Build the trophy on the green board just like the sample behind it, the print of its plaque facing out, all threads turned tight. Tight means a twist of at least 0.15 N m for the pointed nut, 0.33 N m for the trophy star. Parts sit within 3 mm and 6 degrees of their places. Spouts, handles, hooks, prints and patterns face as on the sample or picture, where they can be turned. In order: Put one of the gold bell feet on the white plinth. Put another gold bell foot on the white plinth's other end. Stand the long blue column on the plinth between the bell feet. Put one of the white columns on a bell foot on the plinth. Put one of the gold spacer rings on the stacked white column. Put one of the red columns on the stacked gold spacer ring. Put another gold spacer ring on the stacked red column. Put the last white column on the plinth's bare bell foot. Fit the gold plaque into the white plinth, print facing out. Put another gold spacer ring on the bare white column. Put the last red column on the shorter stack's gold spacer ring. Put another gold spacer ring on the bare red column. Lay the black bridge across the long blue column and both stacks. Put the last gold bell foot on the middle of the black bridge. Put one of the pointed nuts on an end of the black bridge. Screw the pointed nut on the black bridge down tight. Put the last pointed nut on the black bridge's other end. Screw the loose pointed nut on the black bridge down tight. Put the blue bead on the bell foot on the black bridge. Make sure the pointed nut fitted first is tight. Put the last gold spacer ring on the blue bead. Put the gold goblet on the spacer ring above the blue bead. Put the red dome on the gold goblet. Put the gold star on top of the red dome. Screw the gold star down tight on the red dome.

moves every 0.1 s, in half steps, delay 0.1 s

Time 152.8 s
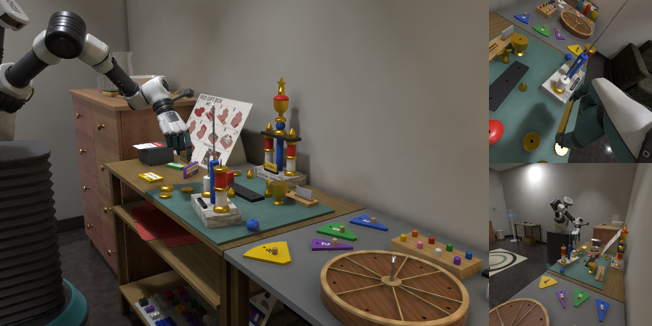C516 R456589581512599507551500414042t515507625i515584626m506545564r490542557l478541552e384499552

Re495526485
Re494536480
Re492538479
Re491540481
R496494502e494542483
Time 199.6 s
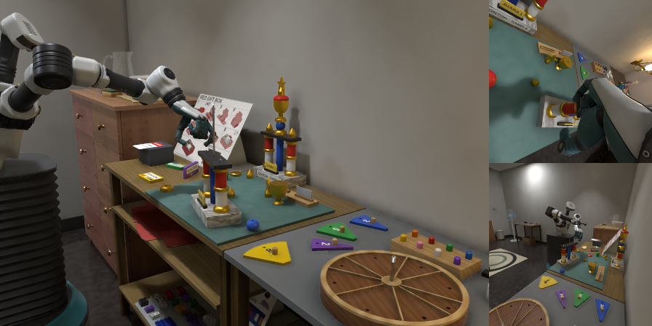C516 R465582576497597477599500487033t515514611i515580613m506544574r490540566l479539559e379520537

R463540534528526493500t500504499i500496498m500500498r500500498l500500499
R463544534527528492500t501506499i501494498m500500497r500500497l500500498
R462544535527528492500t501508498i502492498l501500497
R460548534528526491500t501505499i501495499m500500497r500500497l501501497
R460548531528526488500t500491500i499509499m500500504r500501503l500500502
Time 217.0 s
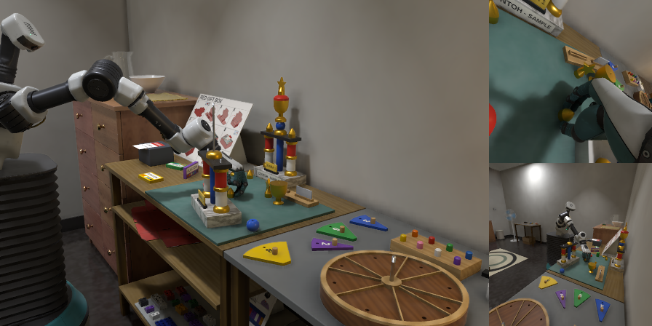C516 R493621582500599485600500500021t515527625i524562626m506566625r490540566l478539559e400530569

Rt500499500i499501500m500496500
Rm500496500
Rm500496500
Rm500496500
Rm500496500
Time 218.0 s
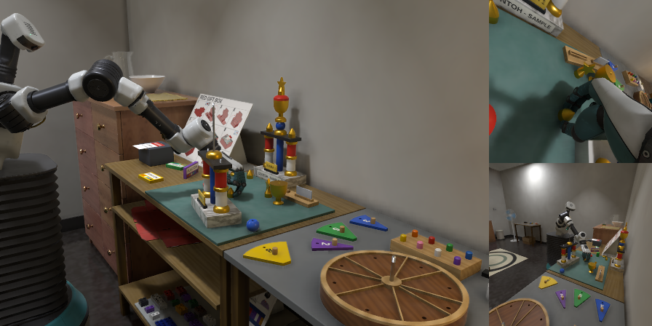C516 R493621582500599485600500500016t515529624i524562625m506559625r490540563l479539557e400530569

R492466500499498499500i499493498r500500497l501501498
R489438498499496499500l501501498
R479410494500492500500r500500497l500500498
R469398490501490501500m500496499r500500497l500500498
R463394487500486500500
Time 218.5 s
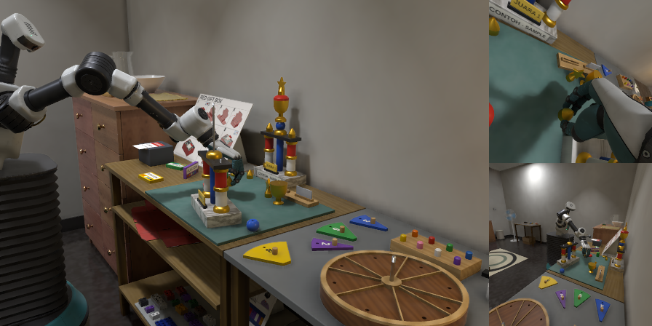C516 R490606581501599485600500505015t515530624i524562625m506558624r490540560l479540554e395523561

R463396487500484500500t501512497i498492498r500501497l500501498
R463396484500484500500t501514496i498491497m500495497l500501498
R464396480500484500500t502516496i498490497m500494497
R465402470499482501500r499501499l500501499
R466410460500480503500l500501499
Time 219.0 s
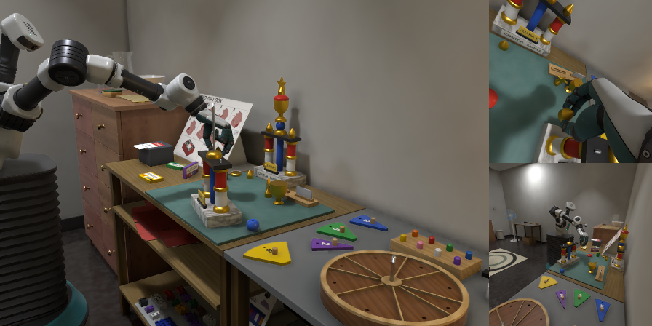C516 R483584577503599485599499517015t515530624i524562625m506558624r490541557l479541552e385517548

R471432446500482503500r499501499
R478454436500482500500t502513496m500495498r500502499
R484480433500484500500t502515496
R488498440500486500500t502514496
R490504464499490501500t501510497i498492498m500497499
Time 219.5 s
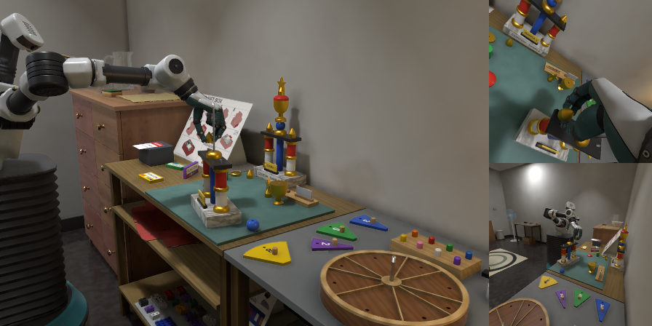C516 R478572562505599486595500533015t515530624i524562625m506558624r490543556l478542551e377527530

hold
hold
hold
R496496499
R496498496504502498500
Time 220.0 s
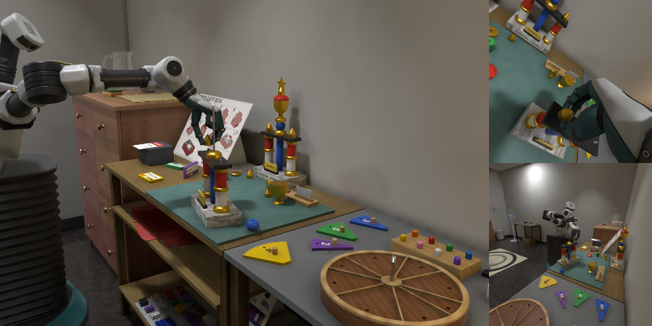C516 R478573560505599485594501535015t515530624i523562626m506558625r490543556l478542551e377529529

R497502494511502497500
R496506496514500497500
R497508497513500498500
R496510499
R496512502
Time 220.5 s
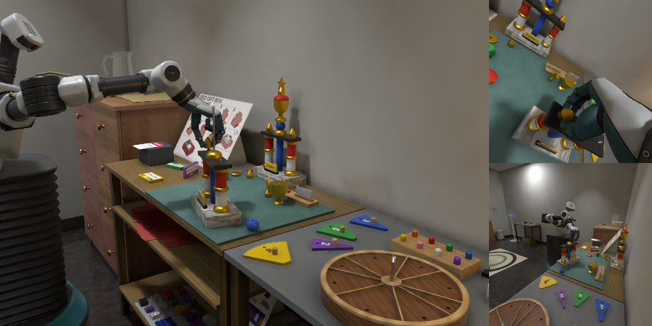C516 R478575559506600494594496534015t515530624i523562626m506558625r490543556l478542551e376538525

R494512503
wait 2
Rt502512497i499491497m500496498
Ri499492497
Rt501509498i499494498m500497499
R496500499t500503500i499498500m500499500
Rt500499500i500501500m500501500
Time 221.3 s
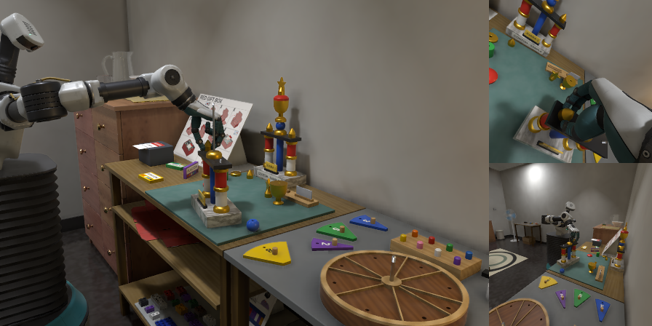C516 R478577560506600494594496534016t514529624i524562626m506558625r490543556l478542551e377540525

R496498499t500497500i500503500m500503500
R494492500t500495500i500505500m500505500
R493474504494504500500t501487499i500514499m500518500r500498504l500498504
R492456509490508499500t501491500i500511500r500499503l500499503
R493452507487512502500t501495500m500511500r500498507l501498506
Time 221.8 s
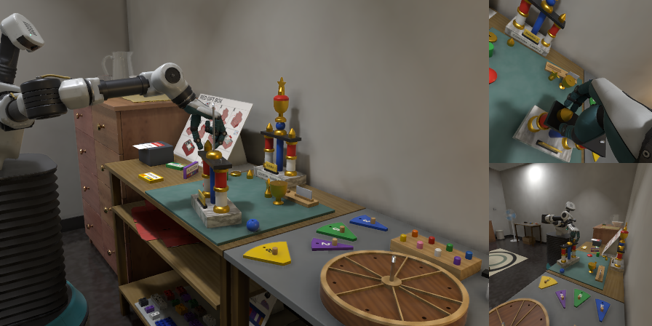C516 R478573560506599491595498532040t515518624i524574625m506573625r490542558l478540553e376534526

R494460500489512500500m500502500r500499504l501500503
R497476497492508500500r500500504l500500503
R497490497497504500500r500500502l500500502
Rr500500502
hold
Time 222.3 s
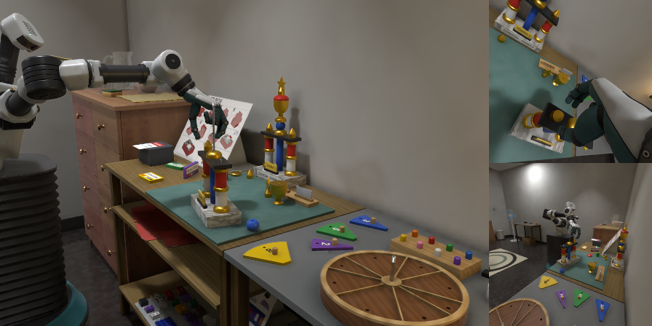C516 R477569560504599485597500526042t515518624i524576626m506575625r490541564l478540558e376526530

Rr500500502l500500501
R496508499t500505500i500494500m500496501r500499502l501499501
R497530497
R500544497i500494500m500496500
R499542499t500504500i500494500m501494500
R497526500i500494500
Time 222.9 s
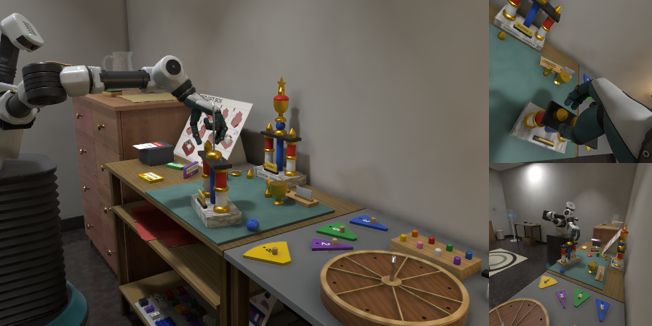C516 R478575559504599485597500526032t515523624i524570626m506571625r490540566l479539559e377532528

Rt500504500i500494500m500495500
R494498500t500504500i500494500m500494500
Rt500504500i500494500m500494500
Rt500504500i500498499m500495500
Rt500504500m500494500
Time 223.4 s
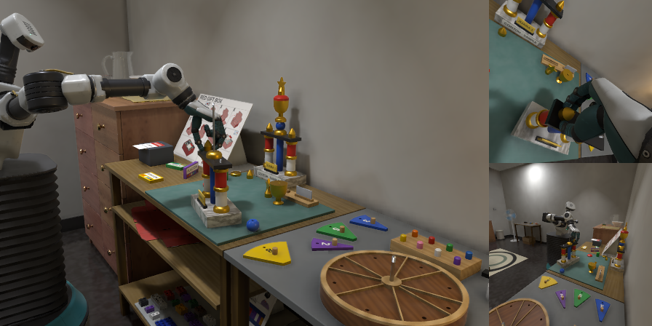C516 R478577559504599485597500526020t515528624i524563627m507562626r490540566l479539559e377534527

Rt499500500m500494500
Rm500494500
Rt500505499i499496499m500498499
Rt501512497i499494498m499496497r500500498l500501498
Rt502518495i498491497m499493495r500500497l500500497
Rt502515496r500500497l501500497
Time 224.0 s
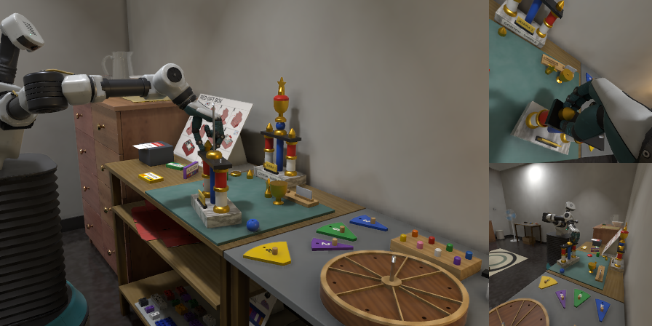C516 R478578559504599485597500526015t515530624i524563625m506557625r490540565l479539558e377535527

Rm500494497r500500497l501500497
Rt502514496i499491498r500500497
Rt502515496r500500497l500500498
R496490502500498500500t502515495i499490497r500500497l500500498
R496480504500496500500t502516495l500500498
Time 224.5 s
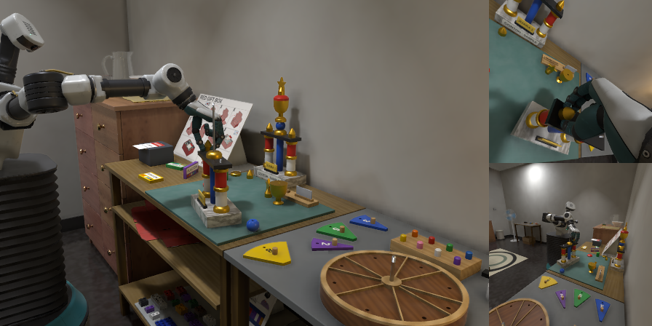C516 R478578559504599485597500526014t514531624i524563626m506557625r490540561l479539554e377534527

R495470506500490500500r500501497l500501498
R493464504500486497500
R492466503500488497500
Ri498490497r499501499l500501499
hold
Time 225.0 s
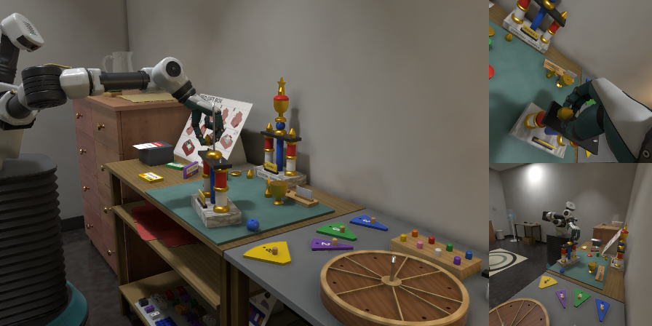C516 R477572560506599485594499534013t514531624i525563625m506556624r490541557l479540552e376531528

R499500499
Rr500501499l500501499
hold
hold
R497502497504498501500t503516495i498489497m500496499r500501499
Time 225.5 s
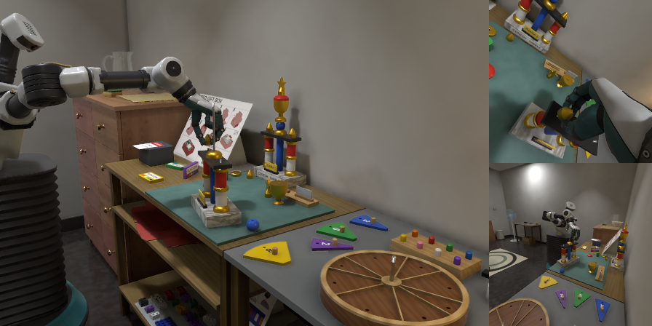C516 R478573560505599485594500534013t514531624i525563626m506556624r490542556l478542551e376530528

R500508494509498503500
R500512494507500504500
R498512496
R496512499
R494514500
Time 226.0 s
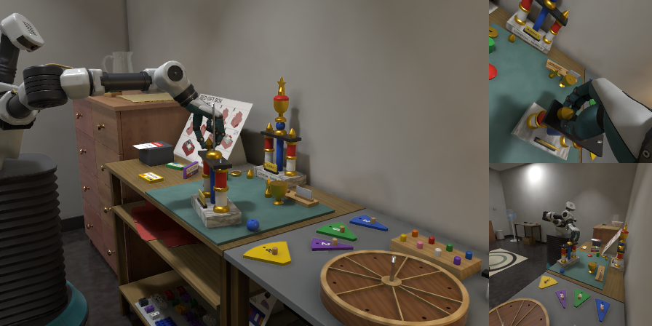C516 R478576559503599489594501534013t515531624i525563626m506556625r490543556l478542550e377532528

hold
R497502500
hold
hold
R499502501497500503500t502512496i498491497m500498499
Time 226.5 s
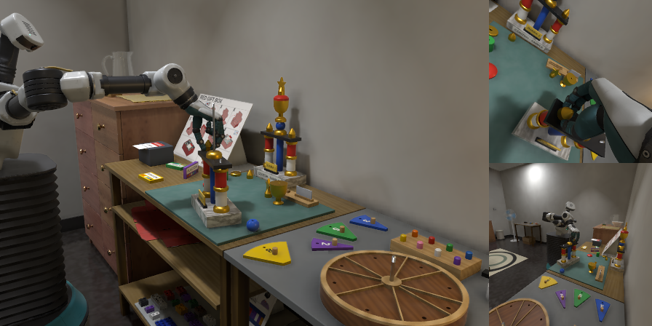C516 R478577559504599489594500534012t515531624i525563626m506555625r490543556l478542550e377533528

R503502506496500504500t501504499i499497499m500499500
R506500508493500507500t500499500i500501500m500501500
R506500508492500506500t500498500i500504500m500504500
R507498510492500506500t500497499i500507500m500506500
R506498511493500504500t501493499i500511500m500516500r500498504l500498504
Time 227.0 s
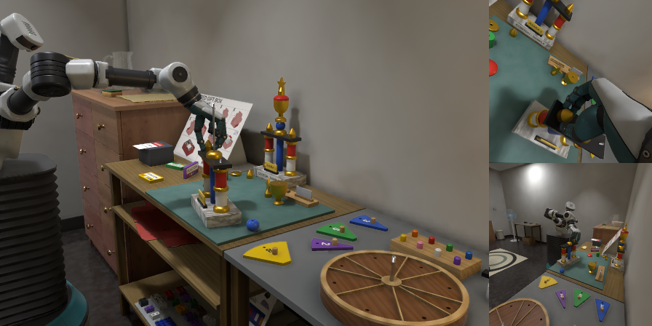C516 R480578560499599484594507534022t514524625i524564625m506558624r490543556l478542550e380522536

R505498518t502494499i500511500m500514501r500499503l500499503
R502496527t502496500i499506500r500498507l501498506
R507494528500500500500t503499500i499500500r500499504l501499503
R514494524t504503500l500500502
R522494515t503506500r500500502l500500502
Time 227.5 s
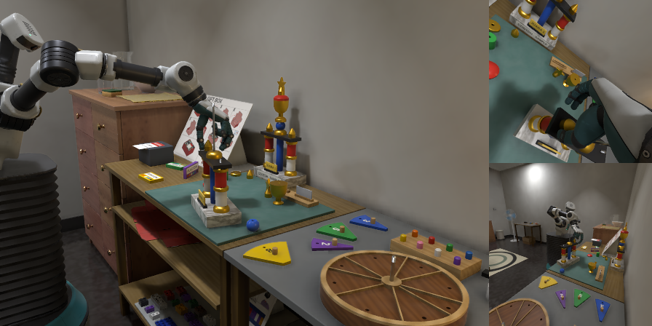C516 R482578565497598482594509534046t515511624i523573625m506572625r490540562l478539556e383516545

R527494506t502510500r500500502
R528496493t499512499r500500502
R522496482t496514499r500500502l501500502
R510496474t493509499r500500502
R498494470
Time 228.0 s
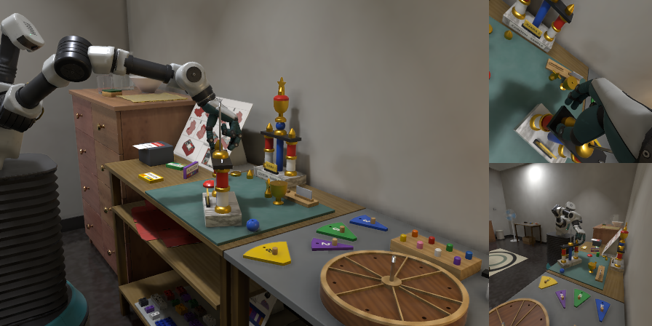C516 R488578564497598482594509534036t519521624i523573625m506572625r490540565l479539559e387515554

R486494471t494504500
R477496478t495503500
R467498488t499499500
R463498498t501497501
R465498508i500493499
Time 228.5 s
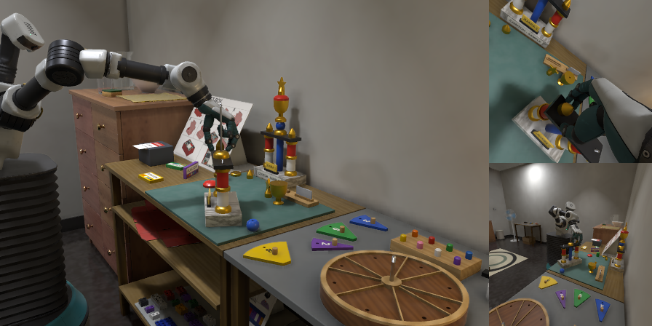C516 R484577559498598482594508534038t514523624i523580626m506572625r490540566l479539559e383518543

R469500518i500489499
R478502526i501487499
R485504530i501486499
R498504528i501486498
R507506525i501487498
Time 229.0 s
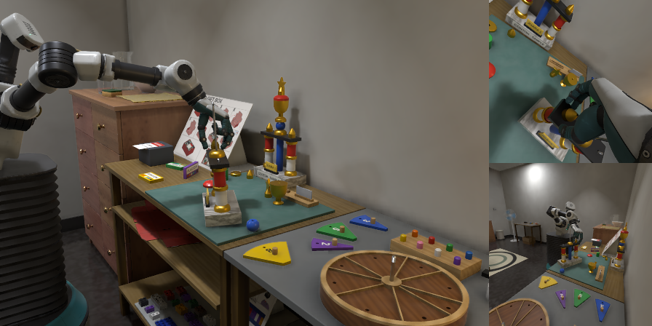C516 R482577564498598482594508533037t514521625i523575626m506572625r490540566l479539559e382517542

R516504515i501488498
R521496506i500491498
R522496494i500496499
R519496485t500503499i500506501
R512496476i500508502
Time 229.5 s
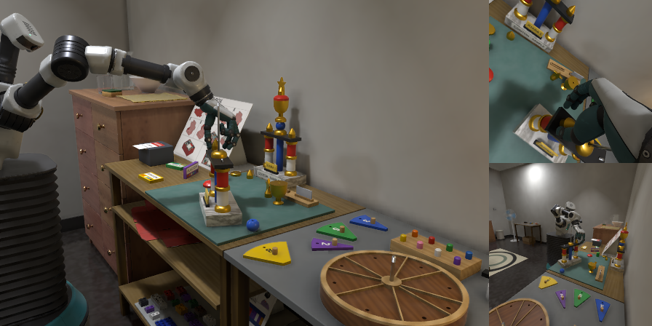C516 R487578565497598482594509534038t518515625i524565624m506572625r490540566l479539559e387515553

R502496472t496508498i500508501
R489496471t496509498
R477496478t498506499
R467496488t500500501
R465496497t501498501
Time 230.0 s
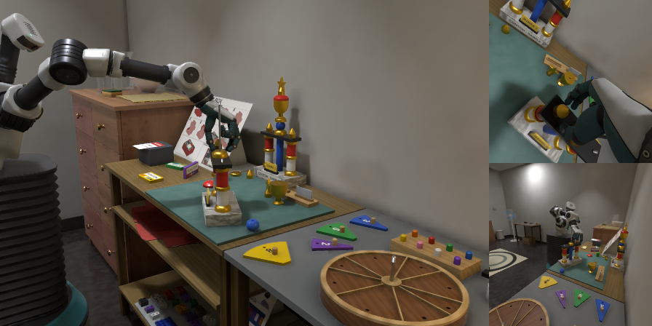C516 R485578559497598482594509534034t514524624i524574625m506572625r490540566l479539559e384517546

R466498510
R469498518i500493500
R478500526t500499500i500490500
R487502529i500488499
R500502530i501488499
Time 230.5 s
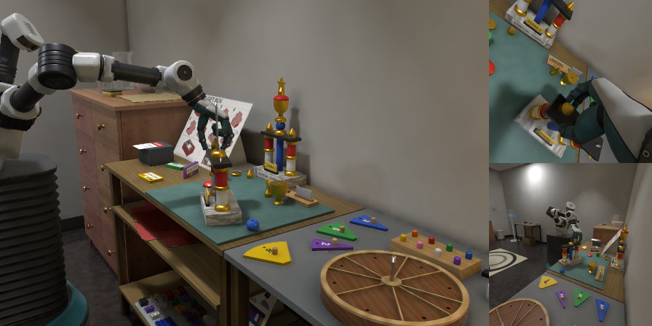C516 R481578562498598482594508533037t515522624i523577626m506572625r490540566l479539559e381519541

R509498525i501489498
R519498515
R523498505
R524496492i500503501
R521496484i500505501
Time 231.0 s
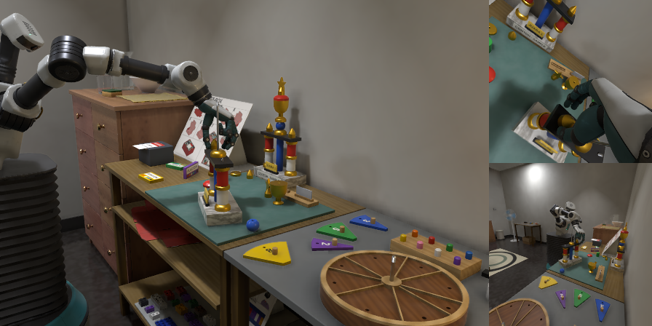C516 R486578565497598482594509534039t516515625i524567624m506572625r490540566l479539559e386515552

R513496477t498508499i500505501
R502498474t498510499i500503500
R488496475t500511499
R474496478t500503500
R467494486t501498500
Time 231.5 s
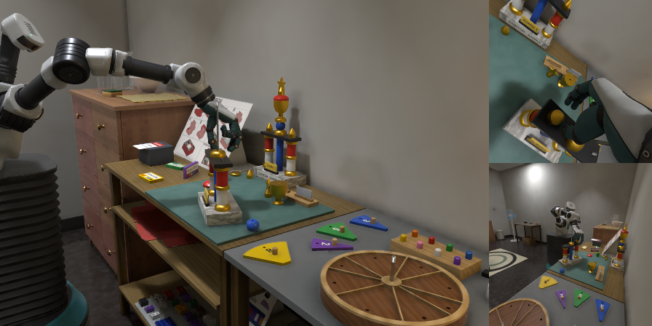C516 R487578559497598482594509534032t515525624i524572625m506572625r490540566l479539559e385517548

R465496497
R469496510
R474498519
R481498526
R490498529i500495499
